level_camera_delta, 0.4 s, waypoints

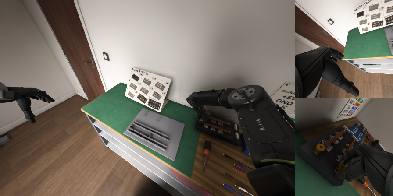R 387 580 435, 0 100 -1, 92 -1 -40, 17, tips 11 24 104, 20 54 106, 5 54 105, -8 35 47, -19 35 42. L -376 260 241, 0 100 0, 13 0 -99, 81, tips 13 10 103, 18 -89 104, 3 -90 105, -11 -90 102, -24 -88 86. Base. Camera 664, 0 65 76, 100 0 0

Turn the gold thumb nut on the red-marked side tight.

R500500499500398500507t500496500i500504500m500503500r500500501l500500501 L500500500500500500500 B500500500
